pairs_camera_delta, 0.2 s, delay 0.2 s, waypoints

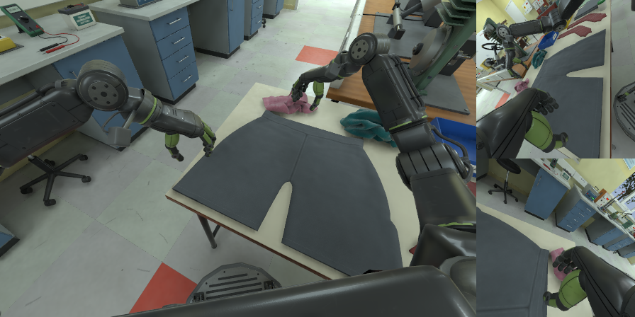R 224 -191 631, -1 61 79, -65 -61 46, 52, tips 15 13 124, 21 80 125, 4 80 125, -12 81 122, -27 83 109. L -111 -11 465, 1 61 79, -96 23 -17, 51, tips 15 -14 124, 21 -80 126, 4 -80 125, -12 -81 122, -27 -82 109. Base. Head -8 52. Camera 516, 0 -61 -79

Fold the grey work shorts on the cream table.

R: position x=-40 y=-8 z=+41 rotation rx=+0.1 ry=-4.0 rz=-5.2 grip=+1 thumb thumb_x=+0 thumb_y=+0 thumb_z=+0 index index_x=+0 index_y=-1 index_z=+0 middle middle_x=+0 middle_y=+1 middle_z=+0 ring ring_x=+0 ring_y=+0 ring_z=+0 little little_x=+0 little_y=+0 little_z=+0 | L: position x=-20 y=+32 z=+29 rotation rx=-0.2 ry=+10.0 rz=+13.5 grip=+1 thumb thumb_x=+0 thumb_y=+0 thumb_z=+0 index index_x=+0 index_y=+0 index_z=+0 middle middle_x=+0 middle_y=-1 middle_z=+0 ring ring_x=+0 ring_y=+0 ring_z=+0 | base forward=+0 left=+0 turn_left=+0.0
